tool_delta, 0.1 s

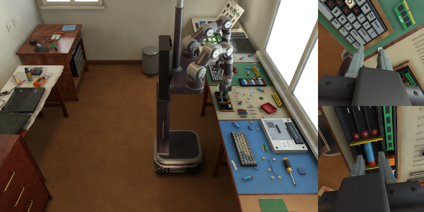R 548 1380 1688, 0 100 1, 100 0 0, 31. L 559 1339 1964, -1 100 0, 70 0 -71, 31. Base. Camera 1435, 0 66 75, 100 0 0

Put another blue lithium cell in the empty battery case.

R524527467500500513500 L550501500499500500500 B500500500
